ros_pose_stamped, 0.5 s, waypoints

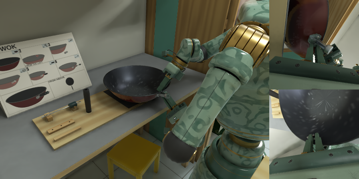R 364 134 99, 36 42 -84, 9 -91 -41, 8. L 340 138 76, 80 -21 56, -50 27 82, 7. Base. Camera 24 830 537, 49 -71 -50, -82 -57 1
right_pose: {position: {x: 0.3636, y: 0.1340, z: 0.0990}, orientation: {x: -0.958, y: -0.004, z: -0.186, w: 0.216}}
right_gripper: {position: 0.0085}
left_pose: {position: {x: 0.3400, y: 0.1378, z: 0.0762}, orientation: {x: 0.353, y: 0.310, z: 0.490, w: 0.734}}
left_gripper: {position: 0.0075}
base: {forward: 0.0000, left: 0.0000, turn_left: 0.000}

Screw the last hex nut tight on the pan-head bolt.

right_pose: {position: {x: 0.3633, y: 0.1338, z: 0.0992}, orientation: {x: -0.958, y: -0.004, z: -0.186, w: 0.217}}
right_gripper: {position: 0.0055}
left_pose: {position: {x: 0.3418, y: 0.1376, z: 0.0740}, orientation: {x: 0.425, y: 0.197, z: 0.681, w: 0.563}}
left_gripper: {position: 0.0000}
base: {forward: -0.0002, left: 0.0000, turn_left: 0.000}
